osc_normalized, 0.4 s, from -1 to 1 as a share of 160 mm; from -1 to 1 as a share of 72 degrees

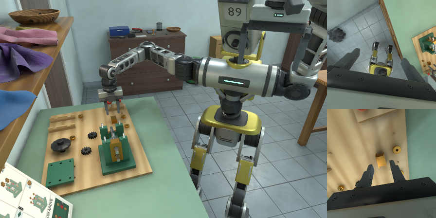R 186 -544 894, 0 0 -100, -66 75 0, 43. L 392 94 1305, 0 0 -100, 0 -100 0, 110. Base. Camera 969 80 1486, -78 -35 -51, -40 91 0

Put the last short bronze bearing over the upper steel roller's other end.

[-0.001, -0.002, -0.023, 0.000, 0.000, -0.003, 0.22, 0.000, 0.000, 0.000, 0.000, 0.000, 0.000, -1.00, 0.000, 0.000, 0.000]
